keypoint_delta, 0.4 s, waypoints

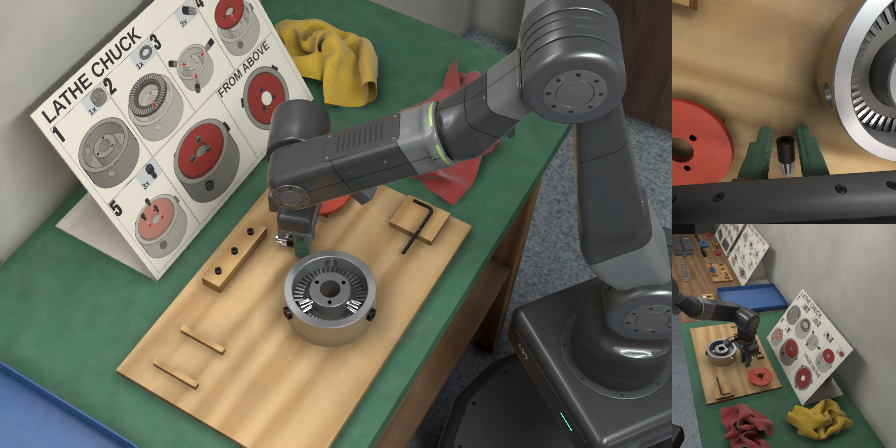R -52 1121 807, 0 100 0, -19 0 -98, 25. Camera 1147, -1 80 60, 100 1 0

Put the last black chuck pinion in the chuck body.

R501500499496501476505501525
